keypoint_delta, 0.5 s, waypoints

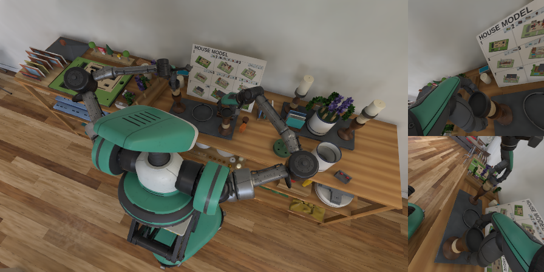R 94 845 608, 1 100 -1, -82 1 57, 56, tips 15 11 125, 24 81 125, 7 81 126, -10 41 65, -21 39 59. L -174 796 765, 0 100 0, 9 0 -100, 57, tips 15 -7 124, 24 -79 125, 6 -78 125, -10 -40 66, -22 -39 59. Base. Camera 1815, -2 87 49, 100 2 0

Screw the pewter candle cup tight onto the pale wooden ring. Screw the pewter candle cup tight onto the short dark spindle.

R500500499434501487564498518t501513499i499492499m500492498r500500494l501501496 L500499499447500540555500459t501485499i500509499m500508498r500500495l501500497 B500500500
